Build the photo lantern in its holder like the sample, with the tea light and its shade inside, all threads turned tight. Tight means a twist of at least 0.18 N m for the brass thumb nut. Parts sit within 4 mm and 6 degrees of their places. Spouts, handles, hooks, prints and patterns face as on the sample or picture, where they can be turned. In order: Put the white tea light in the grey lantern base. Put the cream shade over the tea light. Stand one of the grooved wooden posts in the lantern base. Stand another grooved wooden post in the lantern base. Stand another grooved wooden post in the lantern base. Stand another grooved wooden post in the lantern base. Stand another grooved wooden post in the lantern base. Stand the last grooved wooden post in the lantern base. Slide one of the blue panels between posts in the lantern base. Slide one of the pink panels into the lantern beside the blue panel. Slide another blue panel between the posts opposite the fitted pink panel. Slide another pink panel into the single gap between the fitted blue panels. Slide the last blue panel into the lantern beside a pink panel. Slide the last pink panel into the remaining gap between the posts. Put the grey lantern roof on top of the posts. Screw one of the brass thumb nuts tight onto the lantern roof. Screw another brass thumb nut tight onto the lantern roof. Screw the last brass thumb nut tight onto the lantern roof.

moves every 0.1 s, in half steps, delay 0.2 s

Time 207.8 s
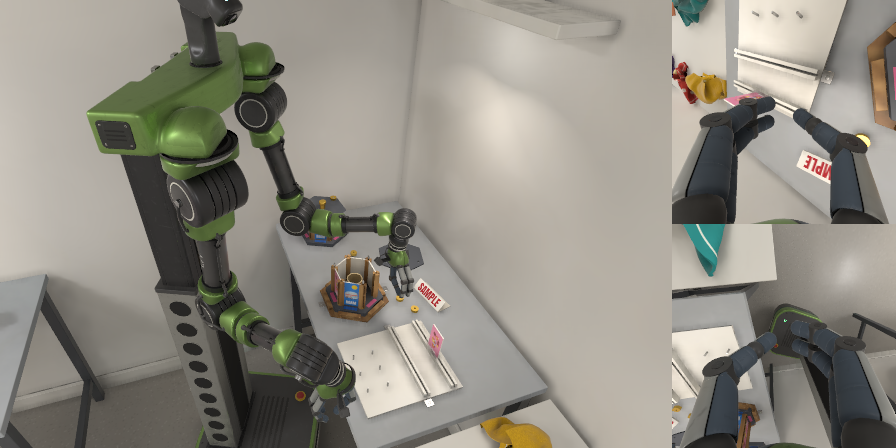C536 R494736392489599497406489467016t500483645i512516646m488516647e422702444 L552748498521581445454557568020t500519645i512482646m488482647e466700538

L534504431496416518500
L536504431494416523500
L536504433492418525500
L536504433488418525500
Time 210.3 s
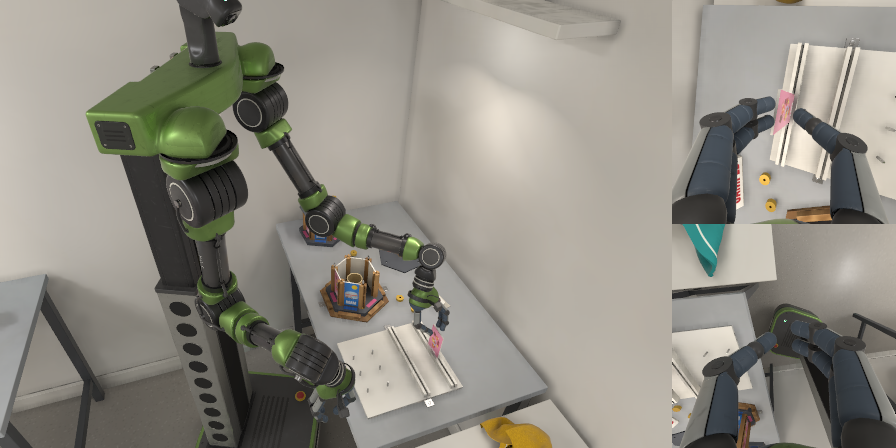C536 R494736392489599497406489467016t500483645i512516646m488516647e422702444 L574753468534590473411522461020t500519645i512482646m488482647e494685523

L498526504497502508500i500504500m500505500
L496514502t500495500i500504500m500505500
Lt500495500i500504500m500505500
L498502502t500495500i500504500m500505500
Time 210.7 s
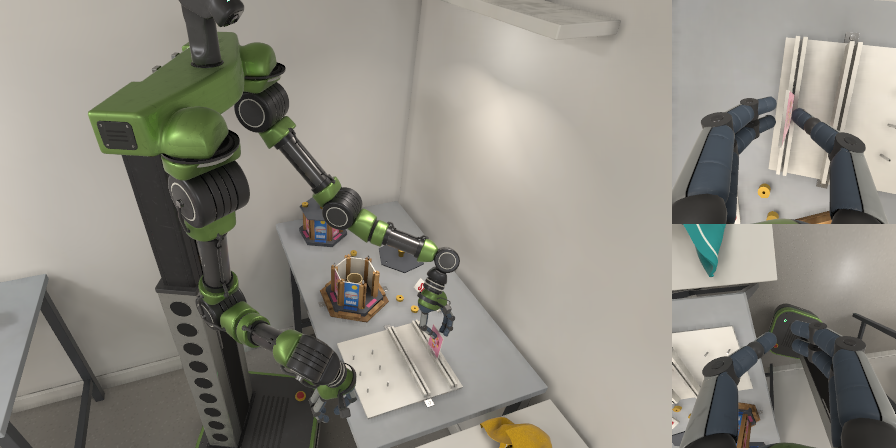C536 R494736392489599497406489467016t500483645i512516646m488516647e422702444 L576759469525592469408513463014t500516645i512485646m488486647e501679522

Lt500495500i500504500m500505500
L498502502t500495500i500504500m500505500
Lt500495500i500504500m500505500
Lt500501500i500504500m500501499
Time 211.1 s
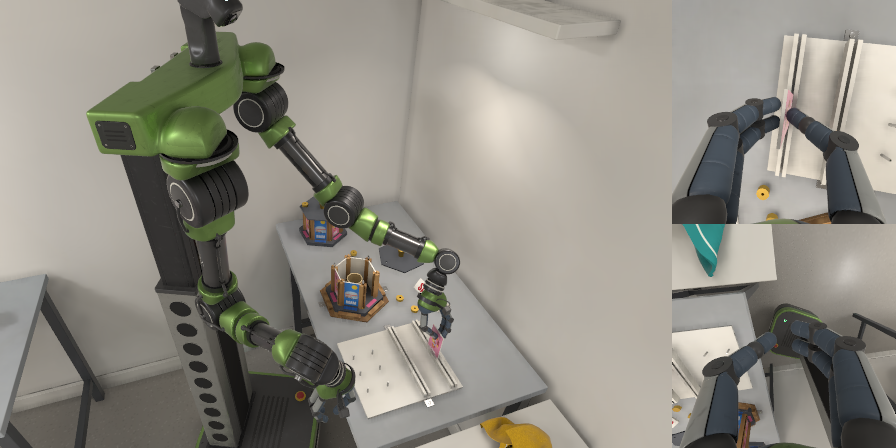C536 R494736392489599497406489467016t500483645i512516646m488516647e422702444 L576760469525592469408512463003t500510645i512489646m488491647e502678522

Lt500496498i500503499m500505498
Lt500488494i500509496m500511495
Lt500479489i500513493m500516492
Lt500478488i500515492m500517491
